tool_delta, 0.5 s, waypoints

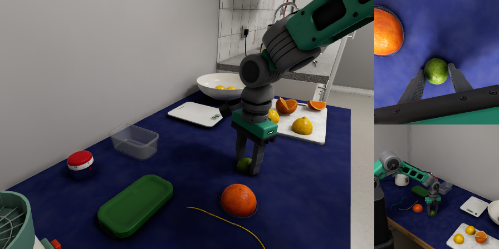R 161 369 453, 0 100 0, -45 0 89, 49. Camera 388, -1 47 88, 100 2 0

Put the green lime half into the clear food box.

R554554455492500489494
